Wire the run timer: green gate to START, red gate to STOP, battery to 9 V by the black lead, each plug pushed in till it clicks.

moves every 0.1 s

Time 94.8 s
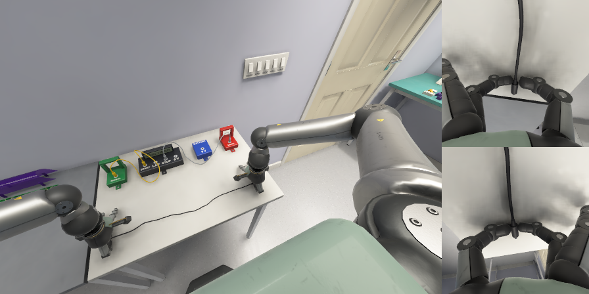C547 R540669352509599514464490593010t500484627i523602629m500511631r477602629e598564333 L398667292483598504539511409008t500515627i523397629m500489631r477400632e365562244

Rt500501500i500499501m500495497r500499501 Lm500505500
Rt500509495i500495504m500483488r500496503 L500501500t500497502m500505500
Rt500515490i500494505m500474478r500494505 Lt500502501m500501499
Rt500517489i500494505m500473477r500494505 Lt500494497i500502502m500513492r500499499
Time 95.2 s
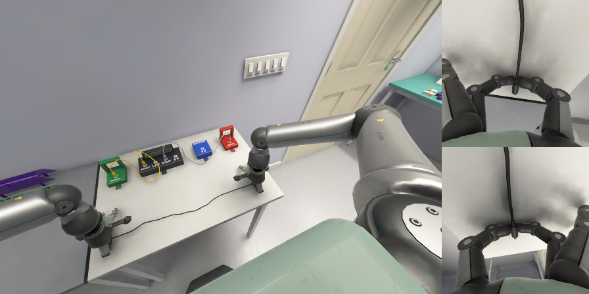C547 R540669352509599514464490593005t500485626i523599632m500508629r477599631e598564333 L399667291483598504539511409002t500512628i523397629m500492631r477400632e365562244

Rt500518490i500494505m500473479r500494505 L500502499t500487491i500505504m500523482r500502501
Ri500494505r500494505 Lt500481488i500508506m500529475r500505504
Ri500493505r500493505 Li500507506r500506505
R500501500i500493504m500472478r500493504 Li500506505r500505503
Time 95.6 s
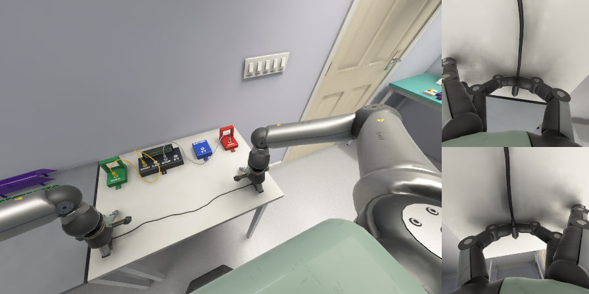C547 R540669352509599514464490593005t500486627i523593637m500509629r477593637e598564333 L399668291483598504539511409000t500511627i523404635m500495629r477407637e365562244

Rt500517489i500494504r500493504 Li500507505r500503502
R501502500i500493504r500493504 L499502500m500528476r500502502
Ri500493504r500493504 Lt500482488r500505503
Rr500493504 Li500507504r500504503
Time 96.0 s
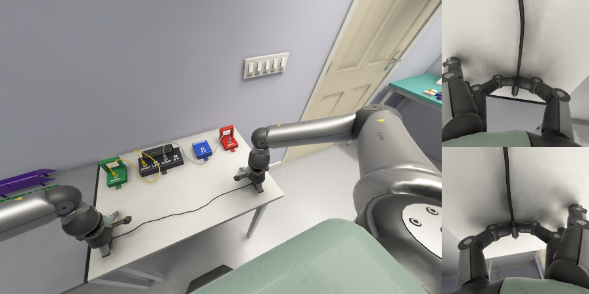C547 R540669352508599515464489593005t500486627i523590639m500508630r477584642e598564333 L398668292483598505539511409000t500511627i523408637m500495629r477410639e365562244

Ri500493504r500494503 L500501499r500501501
hold
R501502499 L500502499499500500500i500507504
hold
hold
